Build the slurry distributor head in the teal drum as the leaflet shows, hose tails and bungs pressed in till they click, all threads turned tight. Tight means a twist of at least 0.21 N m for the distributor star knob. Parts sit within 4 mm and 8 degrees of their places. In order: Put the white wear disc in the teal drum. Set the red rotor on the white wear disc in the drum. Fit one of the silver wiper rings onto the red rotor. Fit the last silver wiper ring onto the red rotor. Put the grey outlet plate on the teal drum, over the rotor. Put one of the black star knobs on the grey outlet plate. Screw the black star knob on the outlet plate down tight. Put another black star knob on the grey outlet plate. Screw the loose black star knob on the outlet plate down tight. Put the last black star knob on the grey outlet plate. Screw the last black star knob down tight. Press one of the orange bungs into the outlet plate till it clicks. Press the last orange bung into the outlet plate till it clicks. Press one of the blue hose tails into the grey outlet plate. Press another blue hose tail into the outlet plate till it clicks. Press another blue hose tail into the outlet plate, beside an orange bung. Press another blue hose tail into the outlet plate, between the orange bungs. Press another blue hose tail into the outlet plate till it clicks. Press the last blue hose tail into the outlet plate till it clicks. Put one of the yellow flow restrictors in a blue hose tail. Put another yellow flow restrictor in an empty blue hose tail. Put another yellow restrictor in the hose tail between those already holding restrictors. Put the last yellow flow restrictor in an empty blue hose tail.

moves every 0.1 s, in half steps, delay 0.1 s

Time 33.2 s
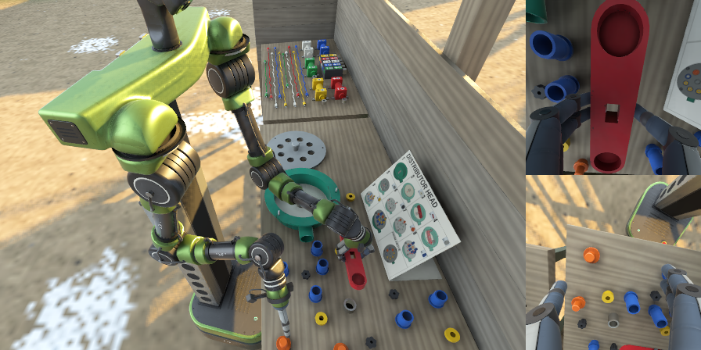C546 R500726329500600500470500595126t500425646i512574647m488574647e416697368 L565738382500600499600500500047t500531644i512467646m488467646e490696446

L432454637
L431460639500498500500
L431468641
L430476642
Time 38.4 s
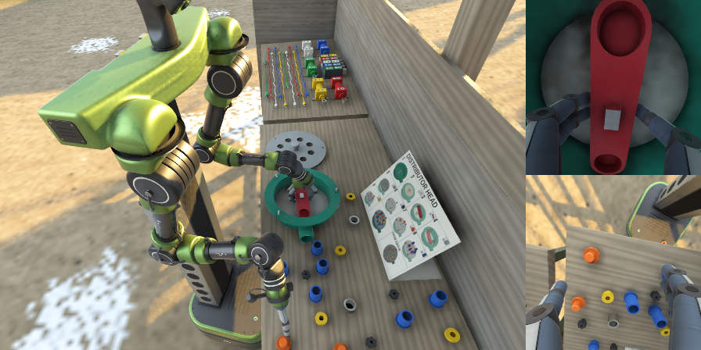C546 R500726329500600500470500595126t500425646i512574647m488574647e416697368 L530751455498600499600502502059t500537644i512462646m488462646e430692479

L532426484500486498500t500513501
L566416467502476498500t500507501
L608430448502468498500
L635454433502464498500
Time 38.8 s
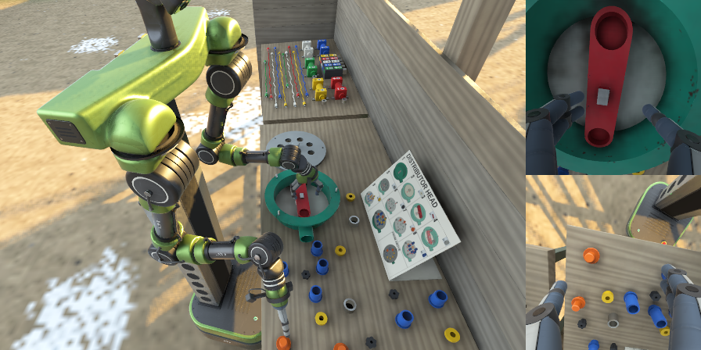C546 R499725329500600500470500595126t500425646i512574647m488574647e416697368 L538740451499600499599501513081t500550645i512452646m488452646e441696478

L653476425502462498500
L659486420502462498500
L661496420500462498500
L653506425500462498500
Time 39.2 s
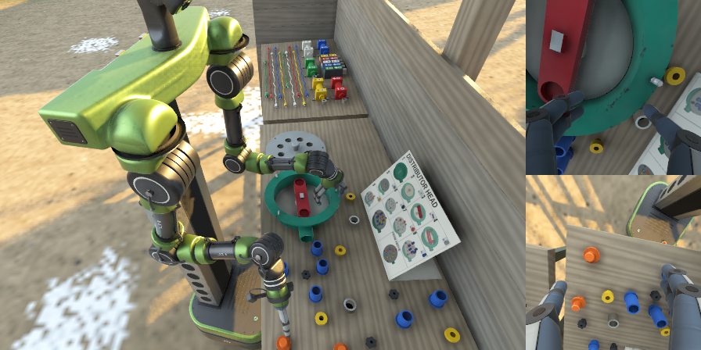C546 R500726329500600500470500595126t500425646i512574647m488574647e416697368 L560737441499600500595501531082t500550646i512451646m488452646e463701471

L626534437500464500500
L592558454500470500500
L553570475500478498500
L523564489500486498500
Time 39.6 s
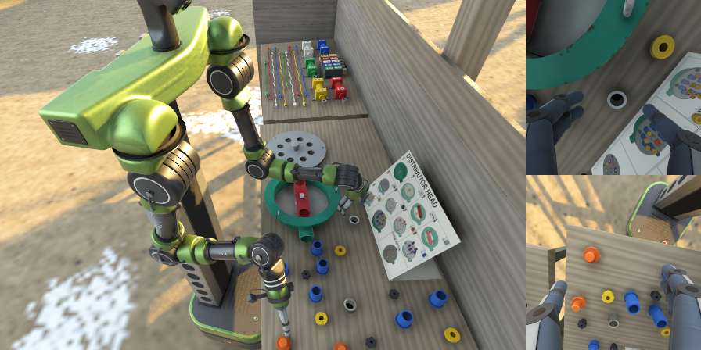C546 R500726329500600500470500595126t500425646i512574647m488574647e416697368 L580743431499600500587501549082t500550646i512451646m488452646e487699460

L505542497
hold
hold
hold
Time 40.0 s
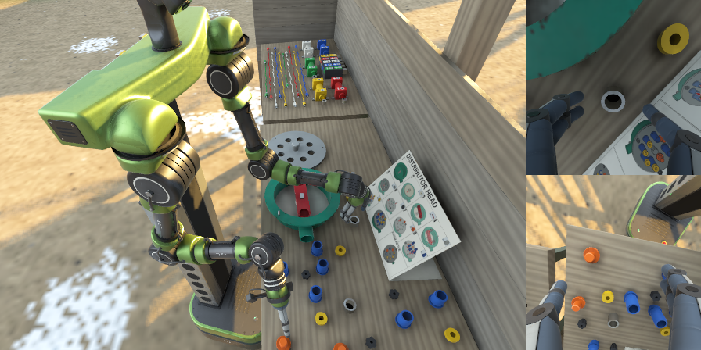C546 R500726329500600500470500595126t500425646i512574647m488574647e416697368 L582750430499600500585500553082t500550646i512451646m488452646e490698458

hold
hold
L503514497498500498500t500492500i500509500m500509500
L506528493t500488500i500513500m500513500
L506540493t500488500m500513500
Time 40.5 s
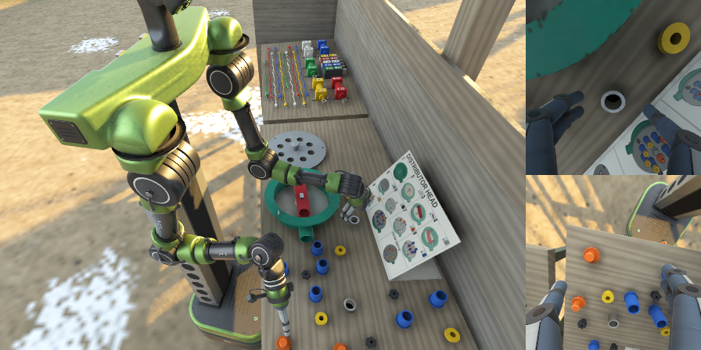C546 R500726329500600500470500595126t500425646i512574647m488574647e416697368 L582751430500600500585500552075t500547646i512455646m488455646e490698458

L503542495t500488500i500512500m500512500
L501536496t500488500i500512500m500512500
L500526500t500488500i500512500m500512500
L498516500t500488500i500512500m500512500
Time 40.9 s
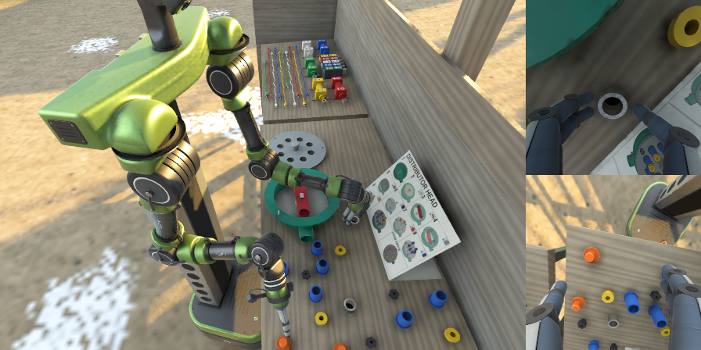C546 R500726329500600500470500595126t500425646i512574647m488574647e416697368 L583757429500600500585500553049t500534646i512467646m488468646e490698458

Lt500494499i500504500m500503500
L498502502t500483493i500513496m500512496
Lt500469485i500524491m500523491
Lt500462479i500531487m500531487
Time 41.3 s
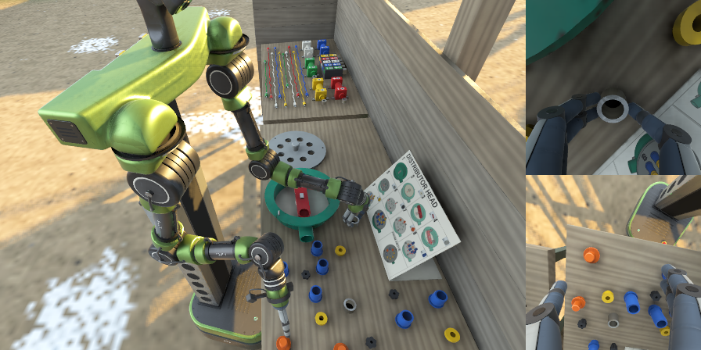C546 R500726329500600500470500595126t500425646i512574647m488574647e416697368 L583759429500600500585500552034t500526645i512475646m488475646e491698457

hold
Li500532487m500532487
Lt500464481i500532486
L498490500
L498470500
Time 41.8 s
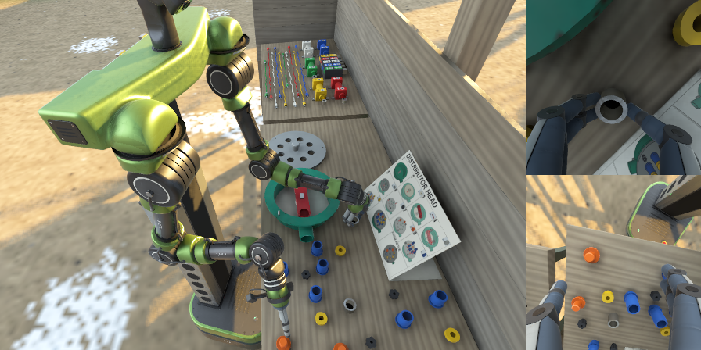C546 R500726329500600500470500595126t500425646i512574647m488574647e416697368 L583759429500600500585500552032t500524644i512475646m488475646e491698458

L498438500500506500500
L498402502498514502500
L481378502497522503500
L456370505497528503500
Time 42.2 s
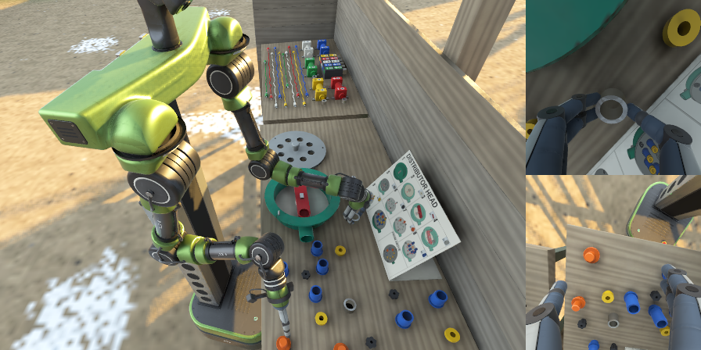C546 R500726329500600500470500595126t500425646i512574647m488574647e416697368 L583752429500600499587500550032t500524644i512475646m488475646e490698458

L420388509499532506500
L385426512499534506500
L358460514499534504500
L343484515499534504500
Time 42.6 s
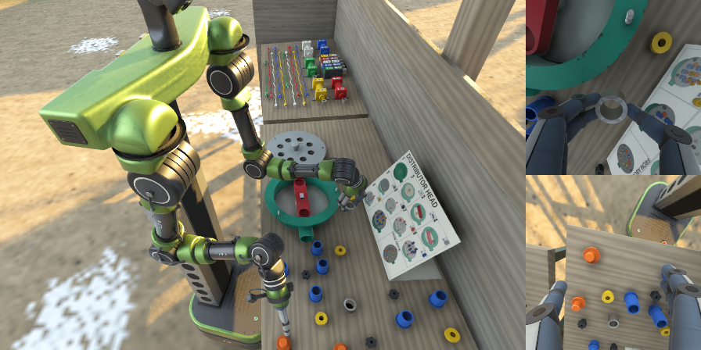C546 R500726329500600500470500595126t500425646i512574647m488574647e416697368 L573734429498600498594503535032t500524644i512475646m488475646e483700461

L341496517500532502500
L343504517500532502500
L355514516500530502500
L374526514500528502500
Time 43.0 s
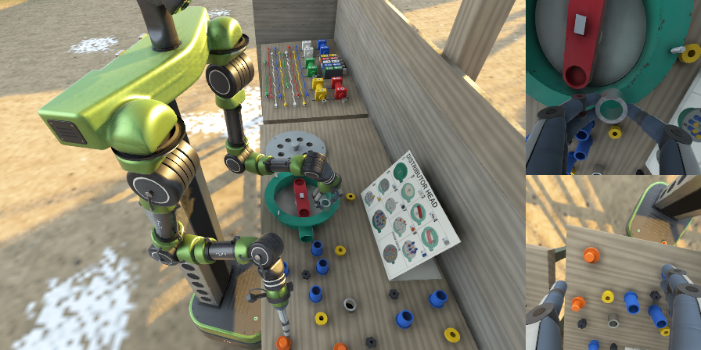C546 R500726329500600500470500595126t500425646i512574647m488574647e416697368 L545732432496600499599504515032t500524644i512475646m488475646e457700476

L408536509500522500500t500465482i500533486m500533486
L446544505500514500500
L475538503
hold
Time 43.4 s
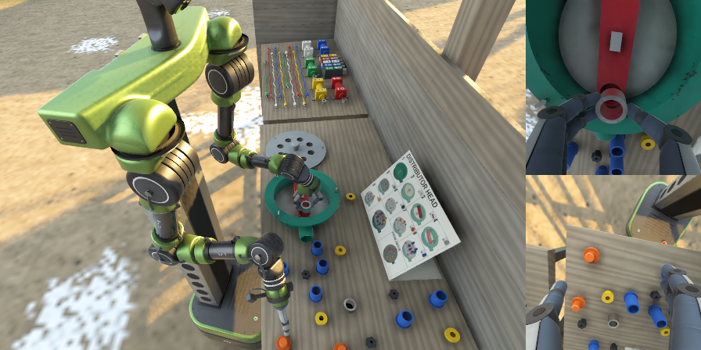C546 R500726329500600500470500595126t500425646i512574647m488574647e416697368 L531737433496600500600504504032t500524644i512475646m488475646e448697484

hold
hold
hold
hold
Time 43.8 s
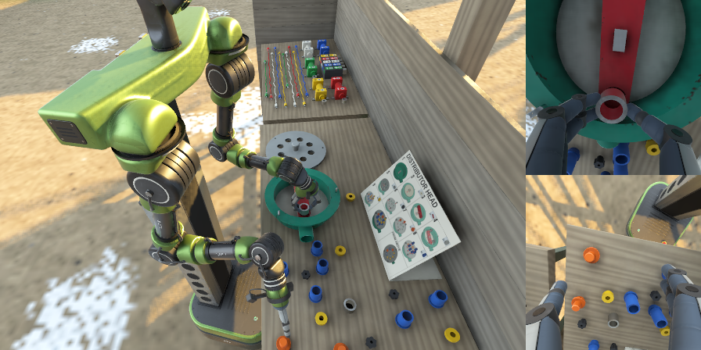C546 R500726329500600500470500595126t500425646i512574647m488574647e416697368 L530740433496600500600504503032t500524644i512475646m488475646e447697485

L500502500
L500506498500500502500
L502510498
L502512498
L500514498
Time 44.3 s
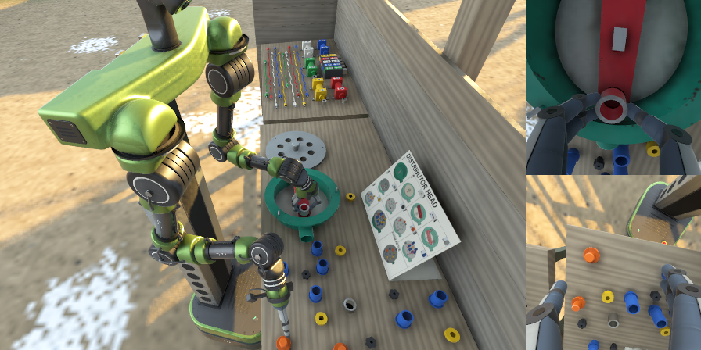C546 R500726329500600500470500595126t500425646i512574647m488574647e416697368 L531741433495600499600505503032t500524644i512475646m488475646e447697485

L498514500
L498514500
L498514500
L500514500
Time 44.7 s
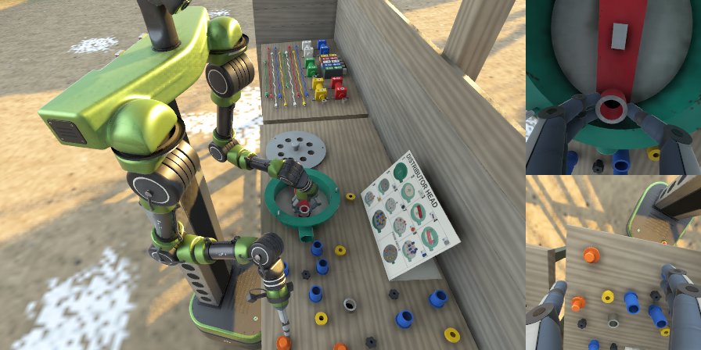C546 R500726329500600500470500595126t500425646i512574647m488574647e416697368 L531744433495600499600505503032t500524644i512475646m488475646e447697485

L500514502
L500510502
hold
Lt500465483i500533485m500533485
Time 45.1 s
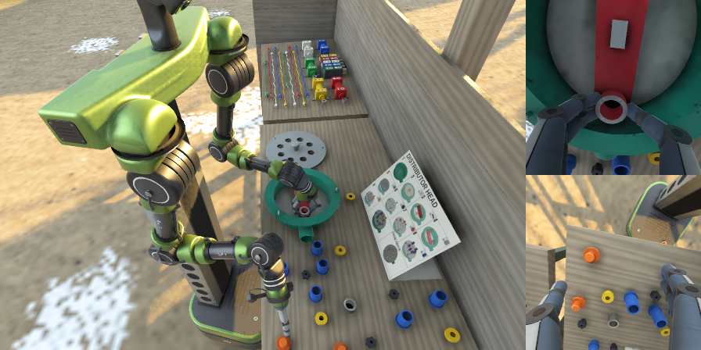C546 R500726329500600500470500595126t500425646i512574647m488574647e416697368 L531746433495600499600505503032t500524644i512475646m488475646e447697485

L498502500
hold
hold
hold
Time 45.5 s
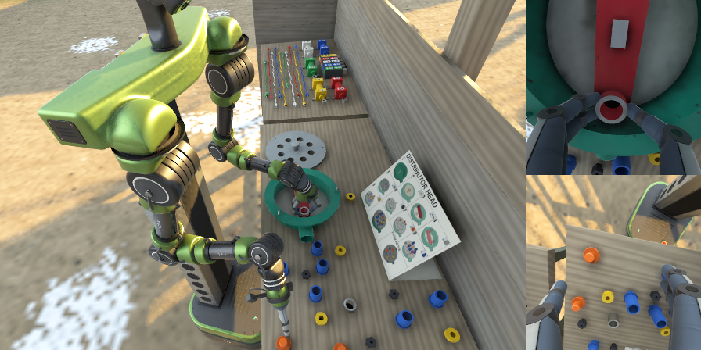C546 R500726329500600500470500595126t500425646i512574647m488574647e416697368 L531746433495600500600505503032t500524644i512475646m488475646e447697485

Lt500476491i500523492m500522492
L500502500t500494499i500506499m500506499
Lt500501500i500499500m500499500
Lt500502500i500498500m500498500
L500498502t500503500i500497500m500497500
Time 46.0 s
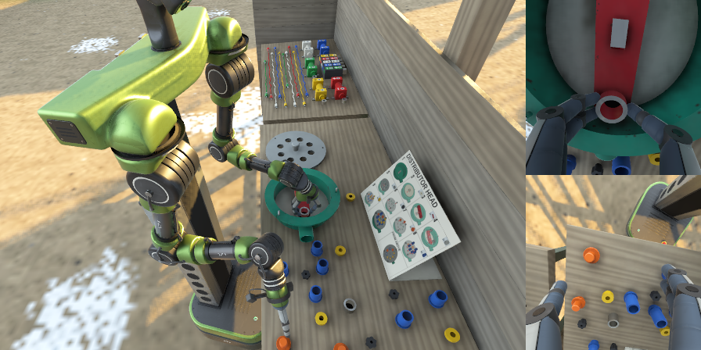C546 R500726329500600500470500595126t500425646i512574647m488574647e416697368 L531746433495600500600505503035t500526644i512473646m488473647e447697485

L499496504t500505500i500495500m500495500
L499486514500500498500t500516501i500485500m500485500
L500472529501500496500t500516501i500481500m500485500
L504452550501500494500t500512501i500487500m500489500
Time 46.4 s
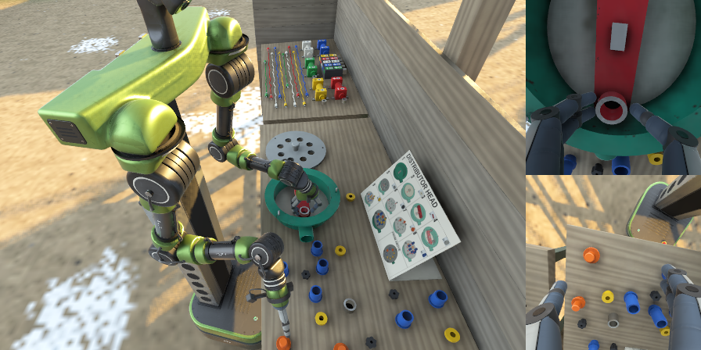C546 R500726329500600500470500595126t500425646i512574647m488574647e416697368 L531745434495600500600505503053t500535645i512465647m488465647e447697485

L506434569502500492500i500495500
L508428575t500502500
L507430573i500501500
L505444560
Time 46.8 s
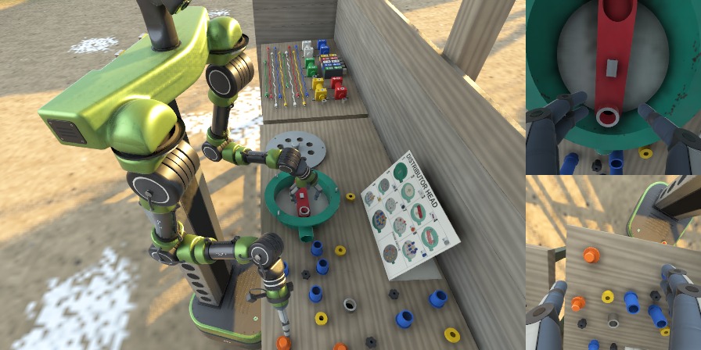C546 R500726329500600500470500595126t500425646i512574647m488574647e416697368 L532735445499600500600501503070t500543645i512456647m488458647e441695484

L504458546500500498500
L502474527
hold
hold
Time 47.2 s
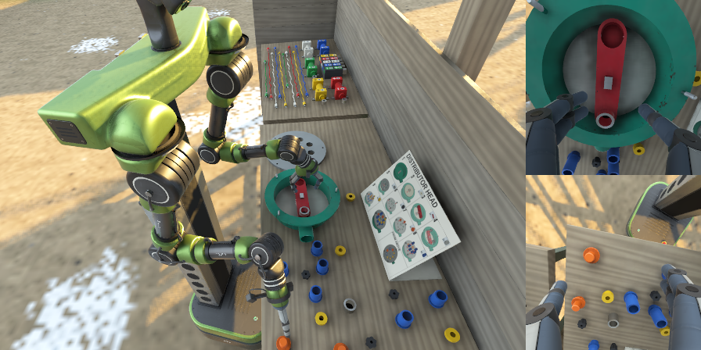C546 R500726329500600500470500595126t500425646i512574647m488574647e416697368 L533729452500600500600500503070t500544645i512456647m488458647e437694480

hold
hold
B499500503
B495500513
B490500528
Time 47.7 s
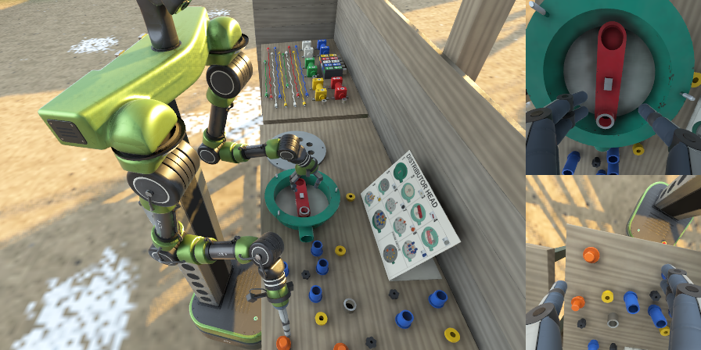C546 R501726330500600500468500595126t500425646i512574647m488574647e416697368 L532729453500600500600500505070t500544645i512456647m488458647e435694480

B485499543
B481499554
B477499563
B475499569
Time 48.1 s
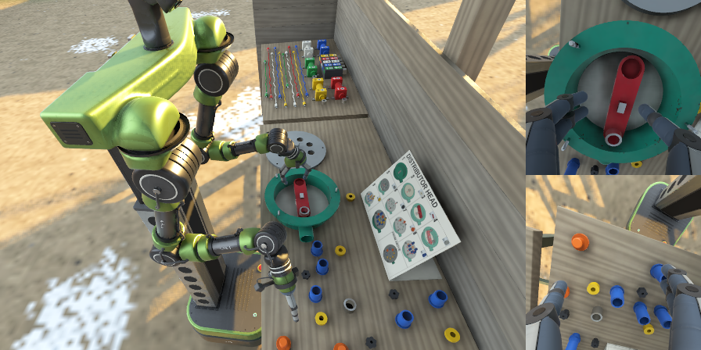C546 R506726343500600500454500589126t500425646i512574647m488574647e416697367 L517729469500600500598500520070t500544645i512456647m488458647e418694480

B475498572
B475498571
B476499568
B479499561
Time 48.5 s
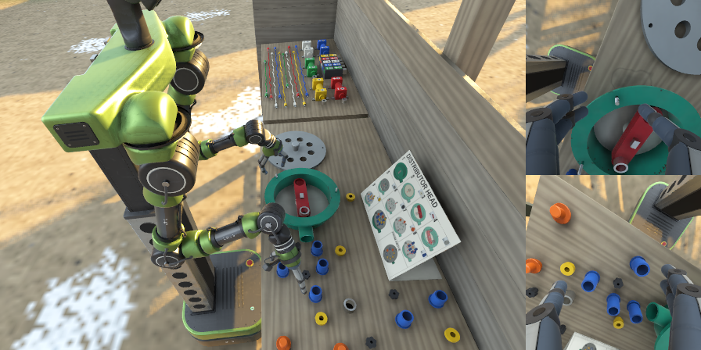C546 R509726361500600500436500577126t500425646i512574647m488574647e417697365 L494728487500600500591500540070t500544645i512456647m488458647e394694476

B482499552
B486499540
B491500526
B496500511
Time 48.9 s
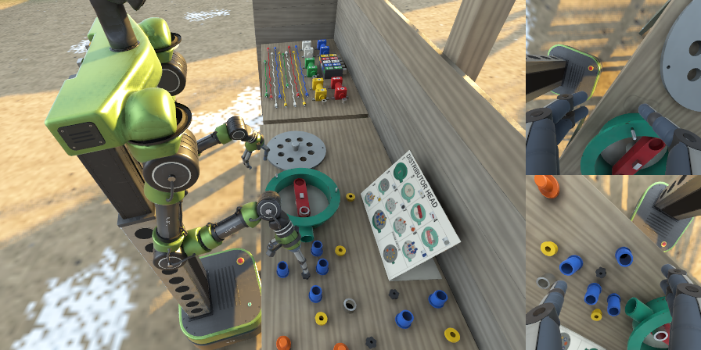C546 R509725371500600500427500569126t500425646i512574647m488574647e418697364 L479728494500600500586500551070t500544645i512456647m488458647e383694472

hold
hold
hold
hold
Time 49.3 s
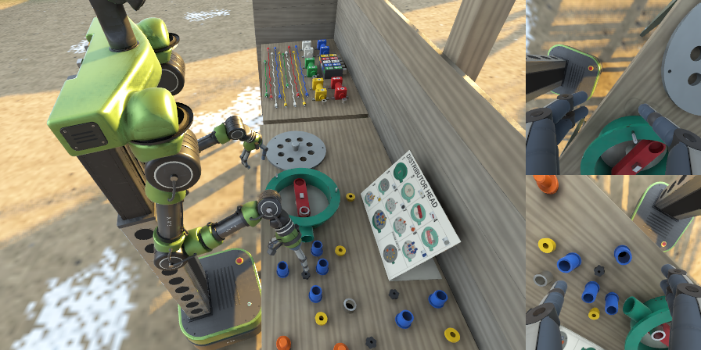C546 R510726372500600500427500568126t500425646i512574647m488574647e418697364 L478729495500600500585500552070t500544645i512456647m488458647e381694472

hold
R514504491t500503500i500497500m500497500
R535510479t500512500i500489500m500489500
R565518463i500488500m500488500
